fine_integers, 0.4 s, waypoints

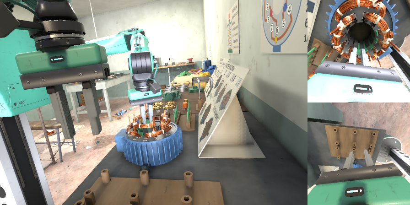R 569 -343 1032, 1 0 -100, -96 -26 -1, 32. L 562 23 910, -7 11 -99, -87 -48 1, 14. Base. Camera 749 -571 1122, -25 94 -23, 97 22 -13
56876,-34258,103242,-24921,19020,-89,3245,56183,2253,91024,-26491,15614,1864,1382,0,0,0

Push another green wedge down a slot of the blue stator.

56867,-34246,103252,-24927,19023,-105,3245,56171,2318,90820,-26505,15625,1799,2881,-1,-2,-1
